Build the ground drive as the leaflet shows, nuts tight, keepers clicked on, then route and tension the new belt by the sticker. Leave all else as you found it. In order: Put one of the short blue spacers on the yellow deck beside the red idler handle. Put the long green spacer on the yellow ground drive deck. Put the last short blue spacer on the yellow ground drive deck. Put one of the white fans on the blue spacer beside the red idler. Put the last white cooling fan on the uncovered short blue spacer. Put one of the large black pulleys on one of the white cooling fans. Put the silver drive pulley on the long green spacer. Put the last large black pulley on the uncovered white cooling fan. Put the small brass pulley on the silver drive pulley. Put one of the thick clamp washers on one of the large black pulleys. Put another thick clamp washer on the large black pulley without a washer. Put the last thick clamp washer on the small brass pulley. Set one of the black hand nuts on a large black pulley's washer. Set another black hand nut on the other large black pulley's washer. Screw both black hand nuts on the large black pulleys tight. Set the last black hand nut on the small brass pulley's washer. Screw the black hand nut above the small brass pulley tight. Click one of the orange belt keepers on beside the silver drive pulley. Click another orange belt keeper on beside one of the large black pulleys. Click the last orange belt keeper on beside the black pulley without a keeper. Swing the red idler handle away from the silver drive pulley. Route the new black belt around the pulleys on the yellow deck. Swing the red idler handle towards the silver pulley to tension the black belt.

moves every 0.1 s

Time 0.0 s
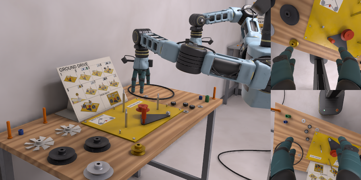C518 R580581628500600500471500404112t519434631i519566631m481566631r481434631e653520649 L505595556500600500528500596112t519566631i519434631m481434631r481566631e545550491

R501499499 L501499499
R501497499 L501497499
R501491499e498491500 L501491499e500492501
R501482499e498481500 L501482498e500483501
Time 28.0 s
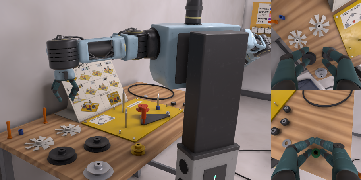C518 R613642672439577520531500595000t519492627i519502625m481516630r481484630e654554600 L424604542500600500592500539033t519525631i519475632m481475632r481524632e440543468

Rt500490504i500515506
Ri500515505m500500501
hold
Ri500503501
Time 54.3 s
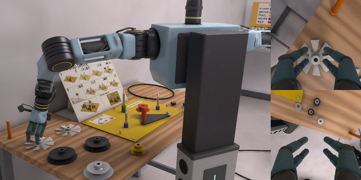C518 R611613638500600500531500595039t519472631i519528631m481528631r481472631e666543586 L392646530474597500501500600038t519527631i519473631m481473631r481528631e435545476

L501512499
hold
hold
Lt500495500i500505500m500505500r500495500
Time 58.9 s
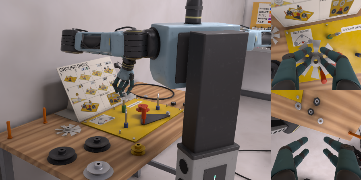C518 R611613638500600500531500595039t519472631i519528631m481528631r481472631e666543586 L486615598482596519575501566019t519518631i519482631m481481631r481519632e436544543

Re500502500 L551500540501514499500e535503550
L551499541501514499500m500512496r500488496
L550500541501514499500
L550499541501513499500
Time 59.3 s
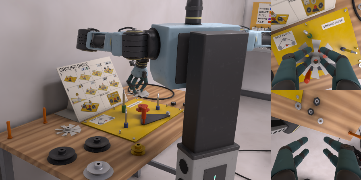C518 R612613638500600500531500595039t519472631i519528631m481528631r481472631e666543586 L504615612485597521585501553019t519518631i519482631m481481631r481519632e449545559

L550499541501513499500
L550499541501513500500
L549501540501513500500r500487495
L547503539501513499500m500513495
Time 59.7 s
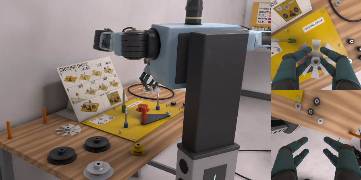C518 R612613638500600500531500595039t519472631i519528631m481528631r481472631e666543586 L522615626488597523592502540019t519518631i519482631m481481631r481519632e466547571

L537507532501511499500
L523513520
L510514509m500514495
L502510503r500487495
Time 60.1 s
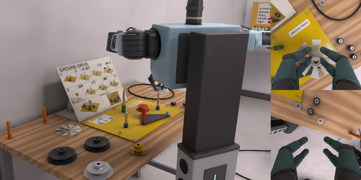C518 R612613638500600500531500595039t519472631i519528631m481528631r481472631e666543586 L533619634491597524595501531019t519518631i519482631m481481631r481519631e478550575

hold
hold
hold
Lr500486494
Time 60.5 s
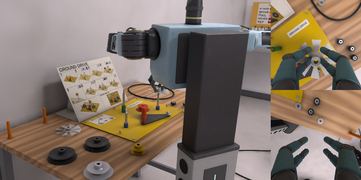C518 R612613638500600500531500595039t519472631i519528631m481528631r481472631e666543586 L533620635492597524595501531019t519518631i519482631m481481631r481519631e478551575

Lm500515495
Lr500486495
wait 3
L499499498m500516495r500485495
L498499498
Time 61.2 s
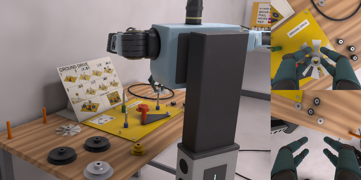C518 R612613638500600500531500595039t519472631i519528631m481528631r481472631e666543586 L533620635492597524595500531019t519518631i519482631m481481631r481519631e478551575

hold
hold
L499499498m500516494r500484495
hold
hold
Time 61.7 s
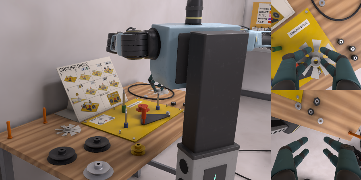C518 R612613638500600500531500595039t519472631i519528631m481528631r481472631e666543586 L532620634492597524595500531019t519518631i519482631m481481631r481519631e477551575

L500506498
L501514497
L501522497
L501526498m500517493r500483494
